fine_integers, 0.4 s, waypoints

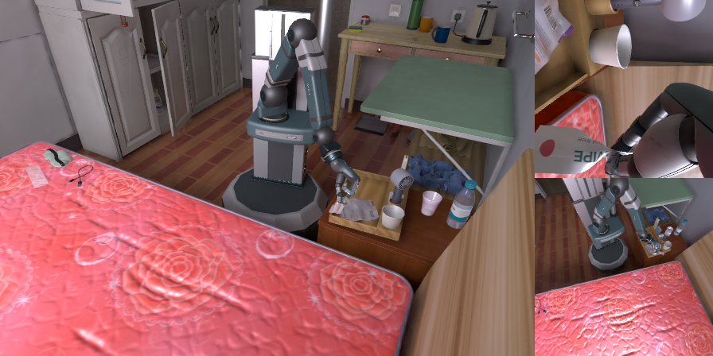R 468 359 140, 69 -5 -72, 7 100 0, 0, tips 13 37 125, 16 52 126, 6 45 63. Base. Camera 1474 367 906, -79 -22 -57, -27 96 1
46841,35943,13970,800,23781,-359,0,1275,3740,12510,1649,5193,12575,623,4458,6287,0,0,0

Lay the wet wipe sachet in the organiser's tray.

33106,41693,13339,-2262,24091,832,0,1641,5320,12021,1899,3671,12036,618,4456,6364,-2,0,-1
